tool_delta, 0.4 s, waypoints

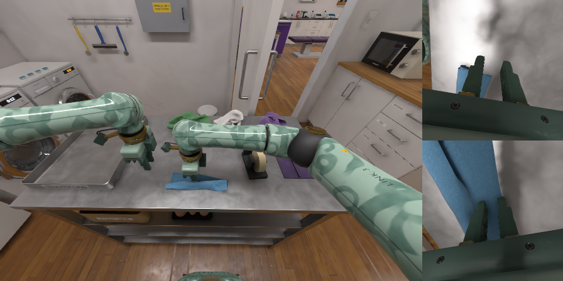R -62 463 280, -1 100 1, 3 -1 100, 15. L -213 394 285, -1 100 -1, -1 1 100, 24. Base. Head 0 45. Camera 477, 0 71 71, 100 0 0

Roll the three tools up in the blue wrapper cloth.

R500500502500499500498 L500500500 B500500500 E500500
